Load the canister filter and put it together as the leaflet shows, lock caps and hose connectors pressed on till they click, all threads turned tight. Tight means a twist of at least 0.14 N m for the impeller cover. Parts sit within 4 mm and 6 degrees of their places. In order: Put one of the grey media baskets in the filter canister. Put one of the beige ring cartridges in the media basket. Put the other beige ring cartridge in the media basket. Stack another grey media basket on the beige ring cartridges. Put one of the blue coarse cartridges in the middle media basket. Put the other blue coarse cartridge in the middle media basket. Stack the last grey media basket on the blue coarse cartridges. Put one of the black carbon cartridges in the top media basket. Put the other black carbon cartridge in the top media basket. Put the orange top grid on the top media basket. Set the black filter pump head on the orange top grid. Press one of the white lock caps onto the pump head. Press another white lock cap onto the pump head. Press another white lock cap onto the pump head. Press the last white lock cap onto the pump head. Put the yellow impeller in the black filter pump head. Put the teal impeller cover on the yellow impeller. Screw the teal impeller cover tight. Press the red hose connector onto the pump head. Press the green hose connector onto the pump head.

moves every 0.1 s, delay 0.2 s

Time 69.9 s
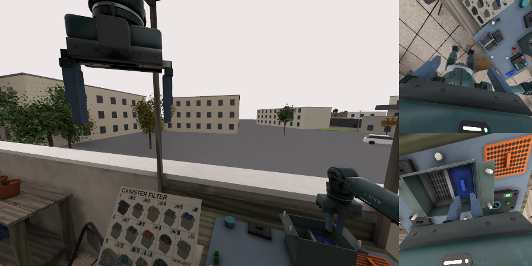C508 R628608360501600500597499476022e619564287 L471506303499600500596501528110e443481240

R518501450500473500500
R518517448499472501500e511459448
R517525449499473501500e505469455
R517528449500473501500
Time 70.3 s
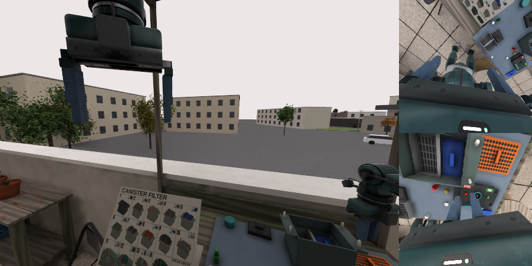C508 R635602340502600501599498513022e627549268 L471506303499600500596501528110e443481240

R518527449500473500500
R518527450500473500500
R518527450500473500500
R518527450500473500500e497497471
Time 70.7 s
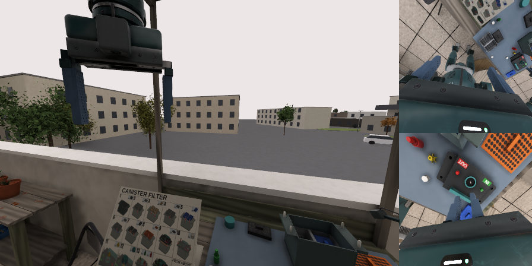C508 R643614317502600500585498552022e627536249 L471506303499600500596501528110e443481240

R518527449499473500500e497501471
R518527449499473500500
R517526452500474500500
R514522460500478500500
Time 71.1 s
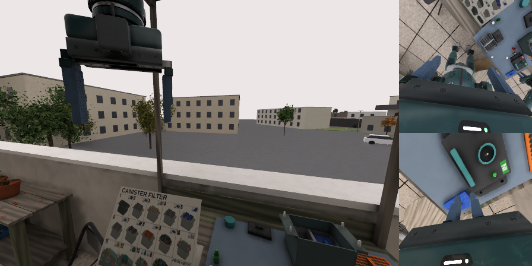C508 R651626294501600500557499582022e626534236 L471506303499600500596501528110e443482240

R511516470499483500500
R506508484499491500500
R502502495500497500500
hold
